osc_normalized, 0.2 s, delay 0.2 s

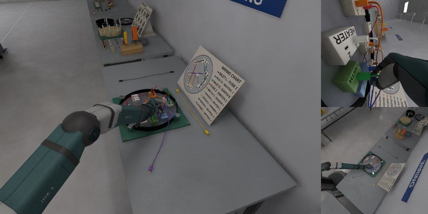R 782 -409 66, 27 -66 -70, 96 15 23, 0, tips 11 37 123, 16 57 127, 7 44 63. Base. Camera -17 -347 766, 76 -5 -65, -7 -100 0

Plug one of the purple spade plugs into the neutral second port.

[-0.005, 0.003, 0.025, 0.005, 0.028, 0.000, 1.00, 0.000, 0.000, 0.000, 0.000, 0.000, 0.000, 0.000, 0.000, 0.000, 0.000, 0.000, 0.000]
